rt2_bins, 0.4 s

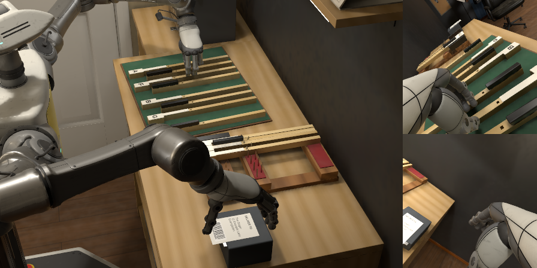R 471 -512 287, 0 0 -100, 100 0 0, 104, tips 9 -10 133, 25 112 135, 7 113 135, -11 113 131. L 568 404 51, 0 0 -100, -8 100 0, 18, tips 16 -34 134, 25 -68 136, 6 -68 135, -10 -43 71. Base. Camera 228 -1284 1152, 17 76 -63, 97 -23 -1

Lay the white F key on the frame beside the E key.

0 128 128 128 128 128 128 0 128 128 128 128 128 128 128 128 128 128 128 128 128 127 114 128 128 128 211 128 128 128 128 128 128 128 128 128 128 128 128 128 128 128
